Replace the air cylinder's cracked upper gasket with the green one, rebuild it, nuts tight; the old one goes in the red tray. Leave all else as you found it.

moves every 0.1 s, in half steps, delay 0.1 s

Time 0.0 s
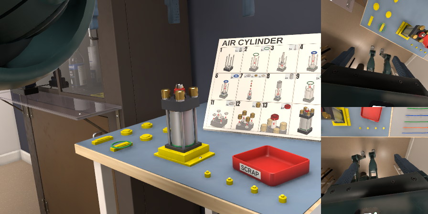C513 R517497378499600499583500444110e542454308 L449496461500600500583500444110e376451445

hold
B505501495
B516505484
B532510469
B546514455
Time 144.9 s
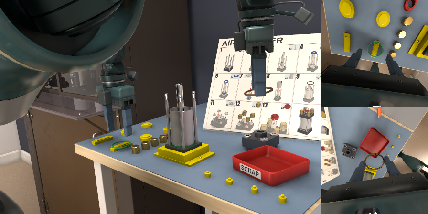C513 R547536415500600500477500403056e551459344 L467566469500600500568500426070e398494494

R511570490
R503546497
R500522500
hold
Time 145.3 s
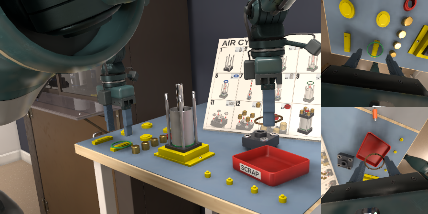C513 R550549413500600500471500404056e553466343 L467566469500600500568500426070e398494494

hold
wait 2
R501510503
R503526503
R505548504
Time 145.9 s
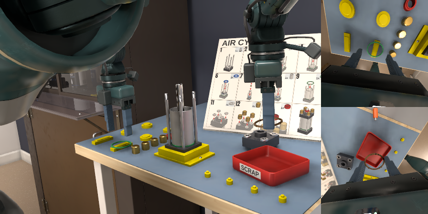C513 R550551414500600500472500404056e553466344 L467566469500600500568500426070e398494494

R504566506500502500500
R504578506e501534529
R504580506e500538530
R503568503e503544514
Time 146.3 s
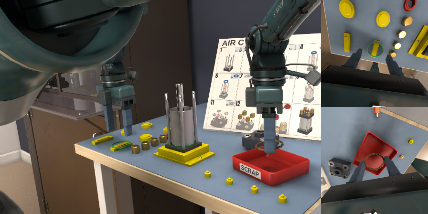C513 R551565415500600500471500404056e553473348 L467566469500600500568500426070e398494494

R500552500e504546506
R501534498e503530499
R500520500e500516504
R500510500e500506500
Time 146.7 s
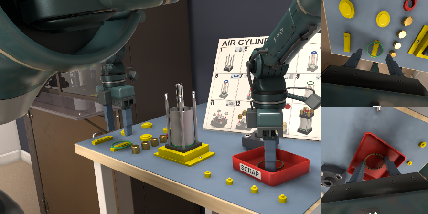C513 R551574415500600500471500404056e554481350 L467566469500600500568500426070e398494494

R500504500500500500510e500502500
R500502500500500500505e500502500
Re500502500
hold
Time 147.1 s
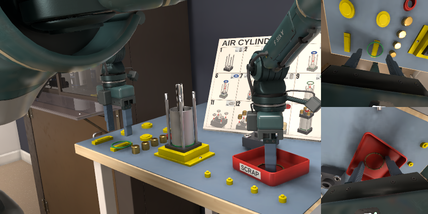C513 R551575415500600500471500404061e554482350 L467566469500600500568500426070e398494494

hold
hold
R500486500 L501510498
R499470502500496500500 L503522499
R501448513500488500500 L503532499
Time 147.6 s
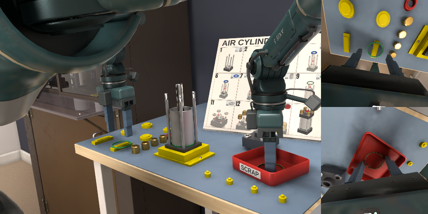C513 R551573415500600500471500404061e554481350 L467567468500600500568500426070e398494494

R505434528500478500500 L503536499
R508434556498454499500 L501532498
R511448579498432499521 L501524498
R512470597498416499500 L500514500
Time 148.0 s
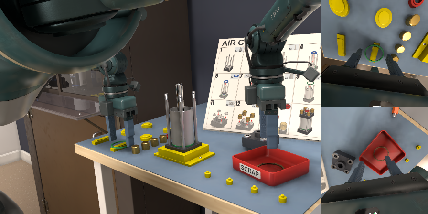C513 R552561423500600500495500400062e553477352 L468574468500600500568500426070e399497493

R514490602500412500500 L500504500500500500496
R513502595500418500500
R510510581500430500500 L500500500500500500496
R508514556498450499500
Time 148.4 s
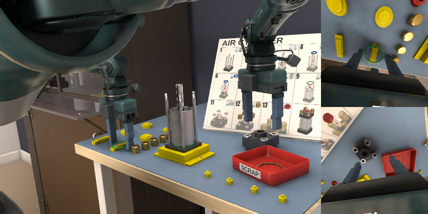C513 R555559443499600500551500414082e546482369 L468575468500600500568500426063e400498493

R504516535500468500500 L500500500500500500496
R504512515501486498500
L500498500500500500496
hold
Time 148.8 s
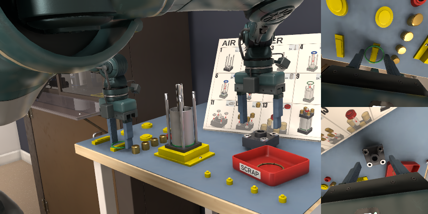C513 R556561450500600500567500426082e540487379 L468575468500600500568500426057e400498493

L500500500500500500496
R500500500500500500500
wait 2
L500486500
L500466500
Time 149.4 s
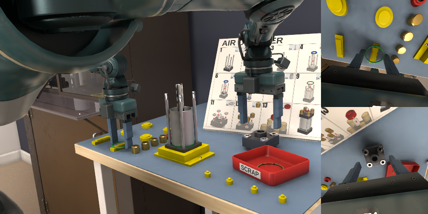C513 R556561450500600500567500426082e540487379 L468575468500600500568500426056e400498493

L500436500
L500412500
L500392500
L503382497
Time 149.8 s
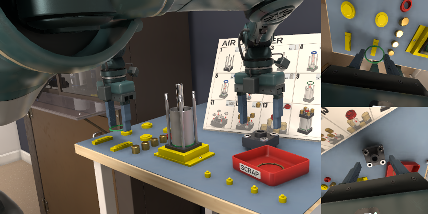C513 R556561450500600500567500426082e540487379 L468560468500600500568500426056e398493494

L512380492
Re500498500 L526384485e530448502
L550400471
L574420460
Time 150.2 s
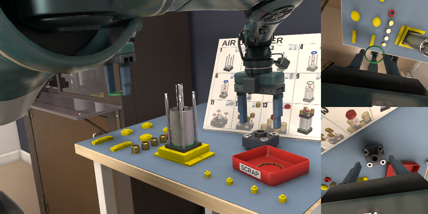C513 R555561450500600500567500426082e540487379 L471536466500600500568500426056e399484494

L594452449
L605476444
L609494441
L608500442e612492457
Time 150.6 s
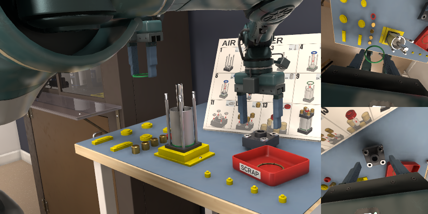C513 R556561450500600500567500426082e540487379 L490527456499600500568501426056e421478491

L594516449499502497500e593498458
L574530460
L543540477
L516540494
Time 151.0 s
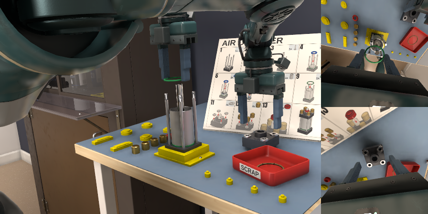C513 R556561450500600500567500426082e540487379 L508530446499600500567501426056e441478483

L502526501
L499510502
hold
hold
hold
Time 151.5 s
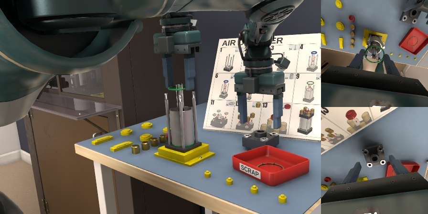C513 R556561450500600500567500426082e540487379 L509535445500600500567500426056e443480482

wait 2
L499508502
L497516503
L497520501
L500518500
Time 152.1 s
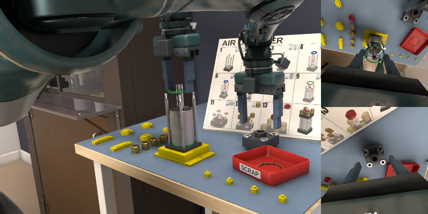C513 R556561450500600500567500426082e540487379 L508537446500600500567500426056e442481482

L500520500
L500522500
L500524500
L500524500
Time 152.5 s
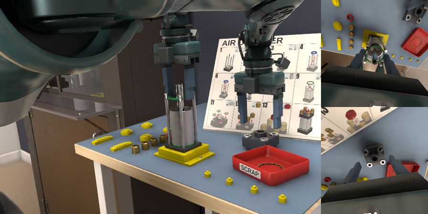C513 R556561450500600500567500426082e540487379 L508541446500600500567500426056e442483482

L500524500
L500524500
L500520500
L500516500
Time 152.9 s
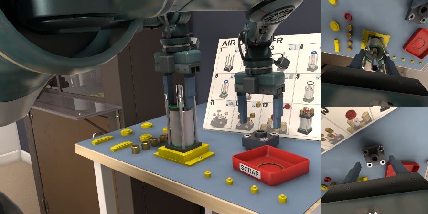C513 R556561450500600500567500426082e540487379 L508546446500600500567500426056e442486482

hold
L500504500
hold
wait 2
L500504500502500501510
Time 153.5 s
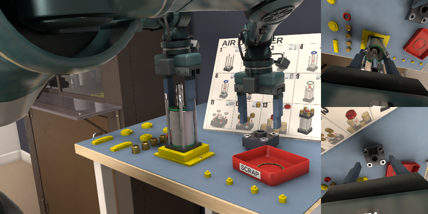C513 R556561450500600500567500426082e540487379 L509547445500600500567499426056e442487482

hold
hold
hold
L500490500
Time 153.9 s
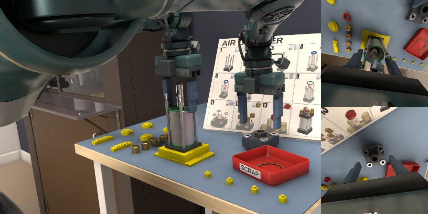C513 R556561450500600500567500426082e540487379 L509548445500600500567500426066e443487482

L500476500
L500452500
L500428500
L487416510
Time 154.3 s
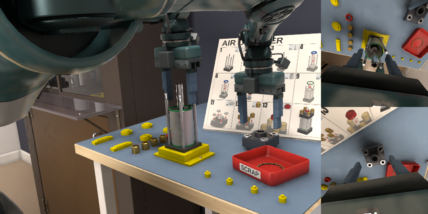C513 R556561450500600500567500426082e540487379 L509541445500600500567500426066e443484482

L467424525
L443448545
L424476563
L411494574
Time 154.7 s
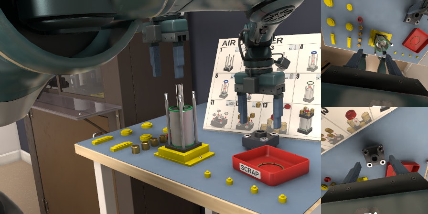C513 R556561450500600500567500426082e540487379 L501527452500600501567500426066e436477486

L406500575
L407506573e388504525
L409514574
L418528569
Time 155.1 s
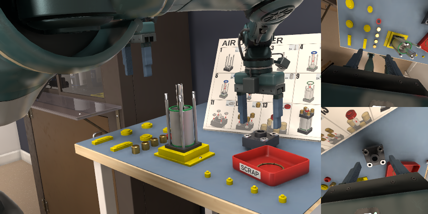C513 R556561450500600500567500426082e540487379 L482528468501600500567500426066e413479493

L430548555
L453554538
L476548520
L493530506
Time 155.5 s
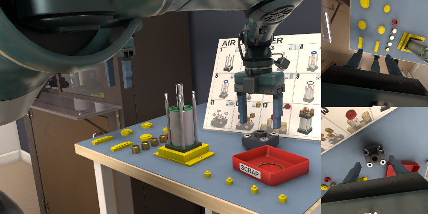C513 R555561450500600500567500426082e540487379 L469537478500600500567500426066e396483494

L500514500
hold
L500500500
hold
R500508500500500500494
R503520499 L500500500
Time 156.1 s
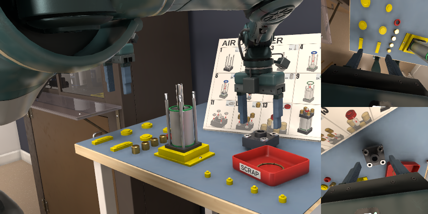C513 R556561450500600500567500426082e540487379 L469540478500600500567500426066e395484494

R503536499500500500494
R503546499
R500548500
R500540500
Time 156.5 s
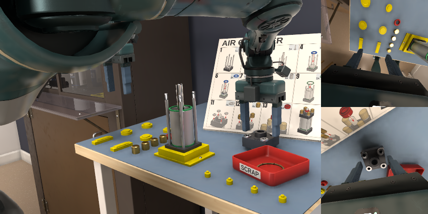C513 R556568450500600500567500426072e539491380 L469540478500600500567500426066e395484494

R500526500
R500512500
hold
hold
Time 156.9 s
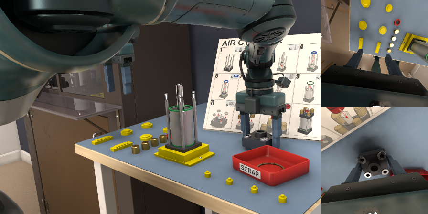C513 R556573450500600500567500426072e538495381 L469540478500600500567500426066e395484494

R500500500500500500494
hold
hold
R500500500500500500494
hold
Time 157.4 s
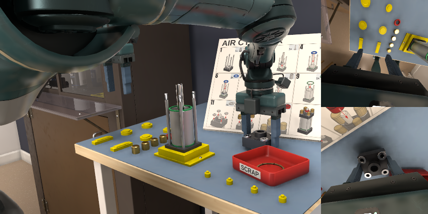C513 R556574450500600500567500426066e538495381 L469540478500600500567500426066e395484494

hold
hold
R500500500500500500494
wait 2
R500490500
R500476500
R502456501
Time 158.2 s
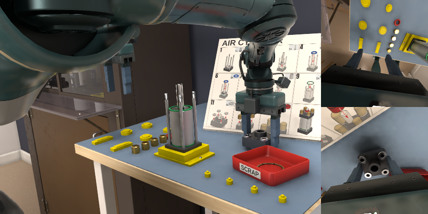C513 R556573450500600500567500426065e538495380 L469540478500600500567500426066e395485494

R499440502
R499422502
R500412500
R500408500
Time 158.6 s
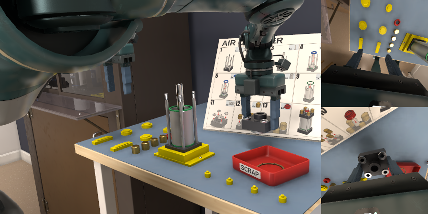C513 R556560450500600500567500426065e540488379 L469540478500600500567500426066e395484494

R498408499e503446493
R496408500e500446496
R489410500
R474416500
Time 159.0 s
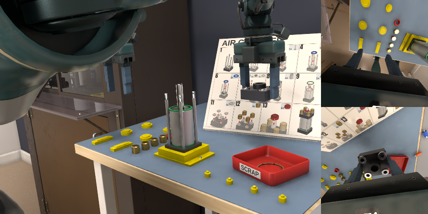C513 R555541450500600500567500426065e542477376 L469540478500600500567500426066e395484494

R461420498
R443434497
R430448496
R419468495
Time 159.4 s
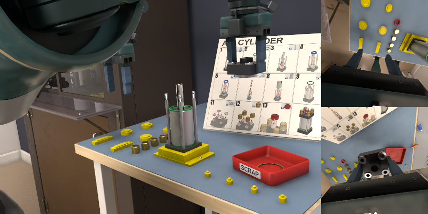C513 R546526449500600500568500426065e541468374 L469540478500600500567500426066e395484494

R415482495
R410492496502498501500e491476500
R408496495
R408496495
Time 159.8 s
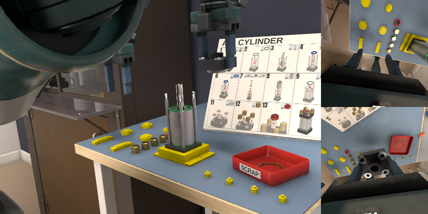C513 R528523448500600500568500427065e540462373 L469540478500600500567500426066e395484494

R413498495
R423502497
R436506496
R460512498
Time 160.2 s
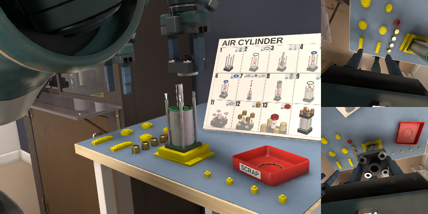C513 R511524447500600500568500427065e537459376 L469540478500600500567500426066e395484494

R483518499
R496514498
hold
hold
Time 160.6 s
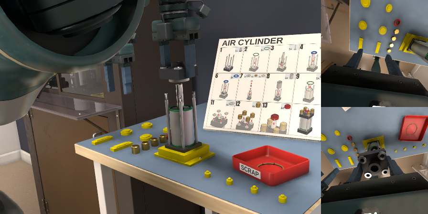C513 R507527446500600500568500427065e536460378 L469540478500600500567500426066e395484494

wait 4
R499506502
R499514502
R499522502
R498522499
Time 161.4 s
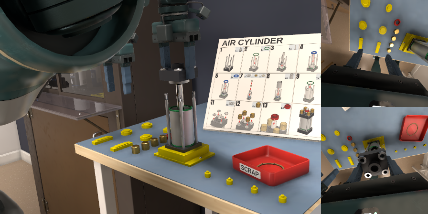C513 R507528446500600500568500427065e536461378 L469540478500600500567500426066e395484494

R498526499
R500530500e500510504
R500534500e500510504
R500532500e500512504
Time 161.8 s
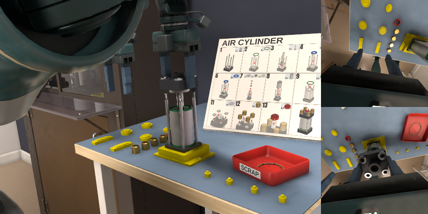C513 R507533446500600500568500427065e537464379 L469540478500600500567500426066e395485494

R500526500e500512504
R500520500
R500516500
R500514500
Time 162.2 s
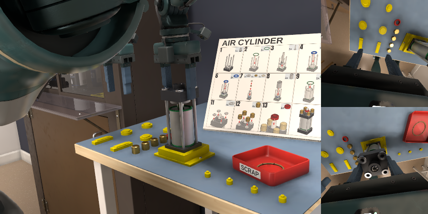C513 R507540446500600500568500427065e537466380 L469540478500600500567500426066e395485494

R500514500
R500516500
R500516500
R500514500
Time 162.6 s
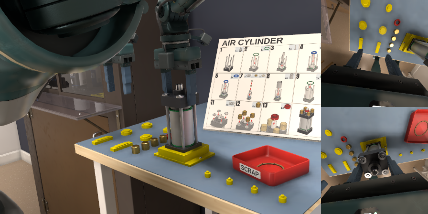C513 R507544446500600500568500427065e537468380 L469540478500600500567500426066e395485494

hold
hold
hold
R500502500500498500513
hold
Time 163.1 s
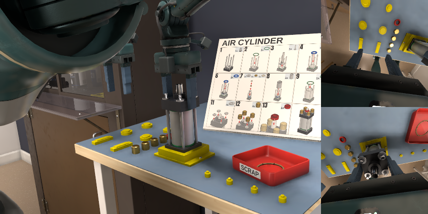C513 R507545446500600500568500427065e537469381 L469540478500600500567500426066e395485494

hold
hold
R500492500
R500478500
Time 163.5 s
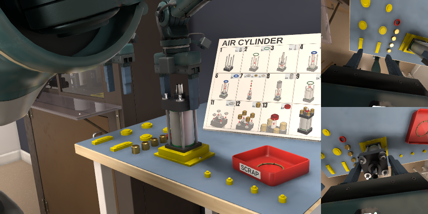C513 R507546446500600500568500427078e537469381 L469540478500600500567500426066e395485494

R500452500
R500424500
R507414484500502500500
R522426455500506500500
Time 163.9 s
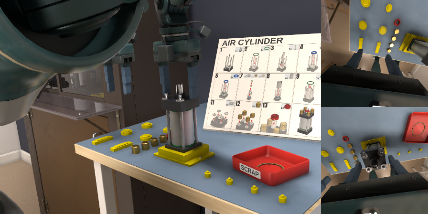C513 R507536446500600500569500427078e537465379 L469540478500600500567500426066e395485494

R535448424500510500500e536460422
R546468404500510500500e542468403
R551480393500512500500e543480392
R553486390499512502500e539490386
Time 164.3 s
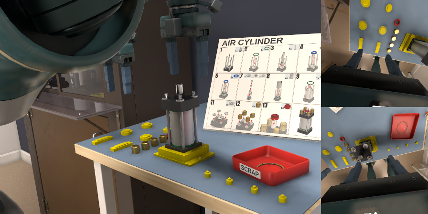C513 R514524433500600501564500423078e543457364 L469540478500600500567500426066e395485494

R551486389497512501500 L502504495500500500496
R550486391498512499500 L506514487
R552484392498512499500 L512530473500500500496
R553484390498512499500e507512374 L518544458
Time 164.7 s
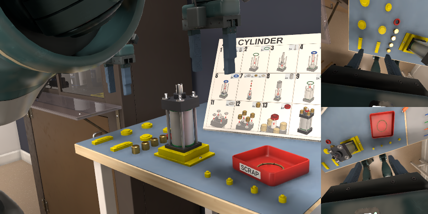C513 R524521410500600501558500418078e550456340 L469541477500600500567500426062e395485494

R551486393497512501500e498518379 L524560445500500500496
R546488400497512501500e492526389 L528572436
R538490418498510499500e487526409 L528576436500498500496
R527492442498506499500e488518438 L527572444
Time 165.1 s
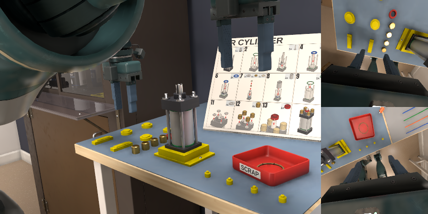C513 R534518389500600501551501414078e550460315 L474553466500600500567500426054e404490494

R516496468 L518560460500500500496
L510546478
R502500496 L504528491501500498496
hold
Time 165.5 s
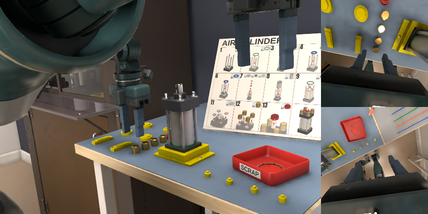C513 R538517381500600500548500412078e548463306 L477565457499600500567500426046e412497493

R500500500 L500502500500500500496
hold
L500500500500500500496
hold
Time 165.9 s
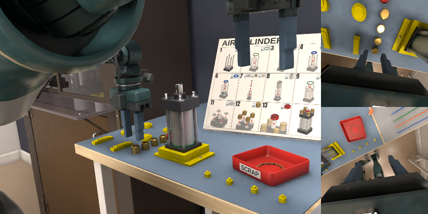C513 R538517381500600500548500412078e548463306 L478567457500600500568500426038e413497492

hold
hold
L502508501
L503520499
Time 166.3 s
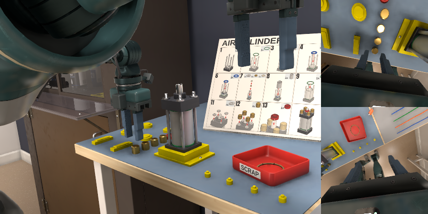C513 R538517381500600500548500412078e548463306 L478567457500600500568500426034e413497492

L503528499500500500497
L503532499500500500497e508508497
L501530498
L501522498
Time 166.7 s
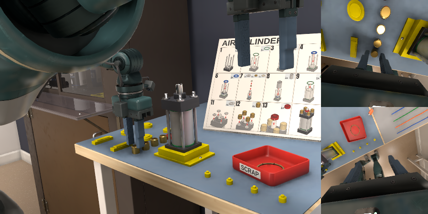C513 R538517381500600500548500412078e548462306 L478573457500600500568500426031e414499492

L500512500
hold
hold
L500500500500500500494
